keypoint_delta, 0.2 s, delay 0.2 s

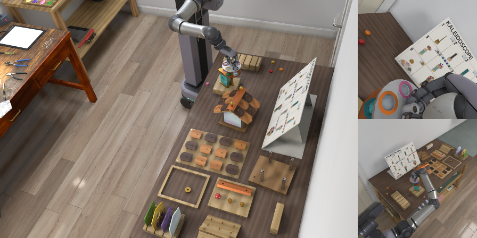R 99 1332 1441, 0 100 -5, 91 -2 -42, 10, tips 13 28 105, 20 50 105, 5 51 106, -8 36 47. Base. Camera 1527, -10 77 63, 99 13 0

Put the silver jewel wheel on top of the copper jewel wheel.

R500509500508500496490500504t501516494i499494498m500492496r500500500 B500500500
